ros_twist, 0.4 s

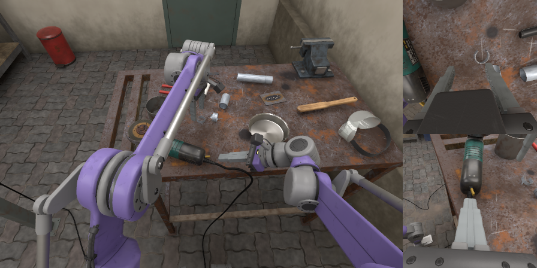R 369 -97 75, 34 75 -57, 91 -41 0, 0. L 567 -27 82, 0 0 -100, 87 -49 0, 54. Camera 32 -5 665, 59 -4 -80, -7 -100 0

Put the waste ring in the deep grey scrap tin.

right_twist: {linear: {x: 0.000, y: 0.000, z: 0.000}, angular: {x: 0.00, y: 0.00, z: 0.00}}
right_gripper: {position: 0.000}
left_twist: {linear: {x: 0.044, y: -0.035, z: -0.040}, angular: {x: 0.00, y: 0.00, z: 0.00}}
left_gripper: {position: 0.054}
